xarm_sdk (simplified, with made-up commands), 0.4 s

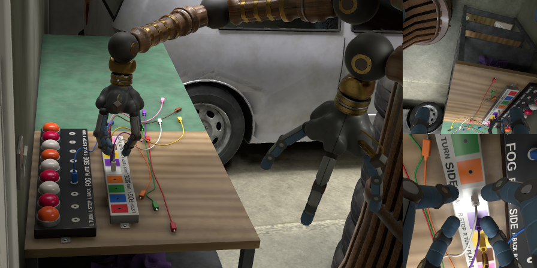R 728 -221 110, 3 15 -99, 58 -81 -11, 48, tips 0 -34 179, 34 0 179, 0 34 179, -34 0 179. L 394 367 322, 5 -20 -98, 53 83 -15, 195, tips 0 110 179, 110 0 179, 0 -110 179, -110 0 179. Base. Camera 891 1336 885, -23 -88 -42, -97 21 10
right.set_servo_cartesian([727.5, -221.0, 109.7, -173.8, -6.2, 34.7])
right.set_gripper_position(210)
right.move_thumb(0.0, -33.5, 178.7)
right.move_index(33.8, -0.2, 178.9)
right.move_middle(0.3, 34.3, 178.8)
right.move_ring(-34.0, -0.1, 179.0)
left.set_servo_cartesian([394.4, 367.3, 322.3, -171.4, 8.4, 148.8])
left.set_gripper_position(850)
left.move_thumb(0.0, 109.8, 178.8)
left.move_index(109.8, 0.0, 178.8)
left.move_middle(0.0, -109.8, 178.8)
left.move_ring(-109.8, 0.0, 178.8)
base.move(0.0, 0.0, 0.0)

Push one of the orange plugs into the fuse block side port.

right.set_servo_cartesian([687.1, -170.4, 118.3, -165.8, -13.6, 21.0])
right.set_gripper_position(212)
right.move_thumb(0.0, -34.0, 178.8)
right.move_index(33.2, -0.3, 179.1)
right.move_middle(0.4, 34.2, 178.8)
right.move_ring(-33.8, -0.1, 179.1)
left.set_servo_cartesian([394.5, 367.4, 322.2, -171.5, 8.4, 148.8])
base.move(-0.1, 0.0, 0.0)
